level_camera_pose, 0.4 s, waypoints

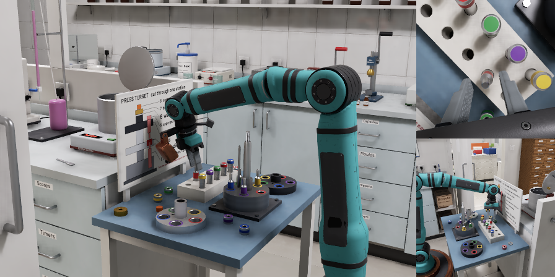R -38 542 1689, 23 97 13, 48 0 -88, 37. Camera 1442, 0 26 97, 100 -1 0
R491635672523597513548500412037

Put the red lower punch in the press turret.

R490643672522597513548500412037
